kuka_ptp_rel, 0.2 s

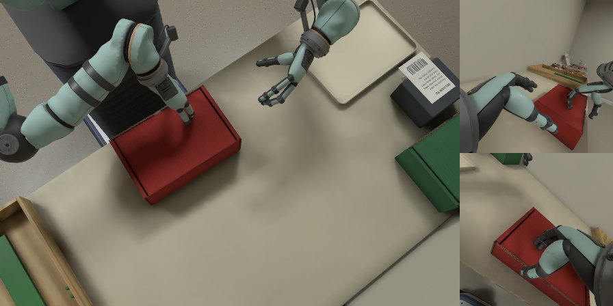R joints 59 21 -64 115 72 -127 139, 384 40 94, -10 14 -98, 99 -6 -11, 48, tips 12 8 104, 18 70 105, 3 68 105. L joints 37 60 -34 86 -63 69 144, 473 196 168, -42 -76 -50, -82 55 -15, 80, tips 13 7 104, 18 -86 105, 3 -85 105. Torso joints 277. Base. Camera 747 -100 966, -23 18 -96, 59 80 1

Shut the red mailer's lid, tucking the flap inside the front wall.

R: PTP_REL {A1 0.34, A2 -0.01, A3 0.26, A4 0.21, A5 0.79, A6 -0.62, A7 0.44}
R: GRIP(49.6)
R: SET_middle({middle_x 0.0, middle_y -3.4, middle_z -0.4})
L: PTP_REL {A1 -0.92, A2 1.00, A3 0.79, A4 0.62, A5 0.08, A6 -0.92, A7 -0.37}
L: GRIP(76.8)
L: SET_thumb({thumb_x 0.1, thumb_y -3.0, thumb_z 0.0})
L: SET_index({index_x 0.1, index_y 2.6, index_z 0.0})
L: SET_middle({middle_x 0.0, middle_y 3.2, middle_z 0.0})
